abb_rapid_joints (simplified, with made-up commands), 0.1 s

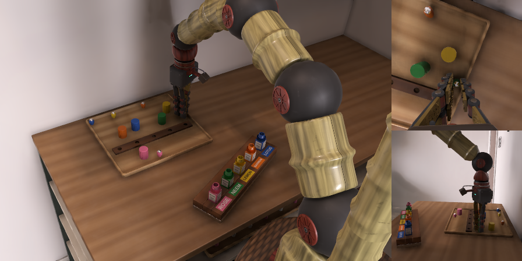R joints 28 42 24 62 0 52 -33, 674 -342 34, 1 0 -100, 7 -100 0, 14. Torso joints 185. Base. Camera -36 504 878, 47 -61 -65, -77 -63 4
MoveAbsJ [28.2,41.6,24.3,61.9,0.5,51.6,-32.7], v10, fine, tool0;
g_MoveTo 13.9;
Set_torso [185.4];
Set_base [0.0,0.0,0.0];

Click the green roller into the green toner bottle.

MoveAbsJ [28.2,41.0,24.1,62.0,0.5,52.2,-32.7], v30, fine, tool0;
g_MoveTo 8.6;
Set_base [0.0,-0.1,0.0];
